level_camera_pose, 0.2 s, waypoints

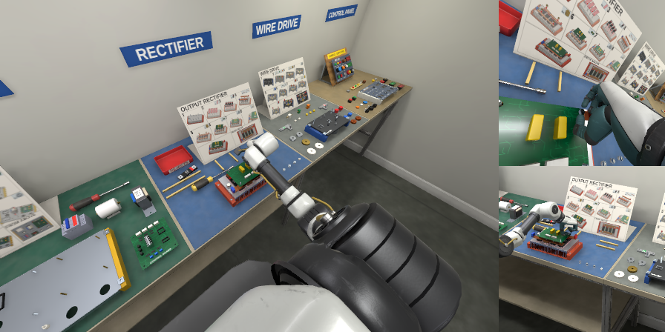R 13 616 598, -2 100 8, -27 -8 96, 7, tips 18 31 106, 18 63 108, 6 43 74, -10 40 66, -22 39 60. Base. Head -39 48. Camera 698, 0 75 67, 100 0 0
R503654400498600508473492596007t500500500i500500500m500500500r500500500l500500500 B500500500 E500500

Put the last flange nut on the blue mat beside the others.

R504654400496600507456492590008r500500499l500501499 E502500
